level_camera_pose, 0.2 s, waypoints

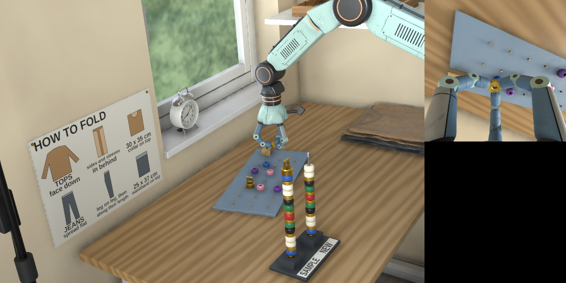R 125 743 1617, 0 100 0, -52 0 -86, 18, tips 0 -18 132, 14 8 132, -14 9 132. Base. Camera 817, -4 40 92, 99 10 0
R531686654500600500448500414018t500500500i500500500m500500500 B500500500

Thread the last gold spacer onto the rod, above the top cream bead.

R532677645500600500448500414003t500503498i496497498m505497497
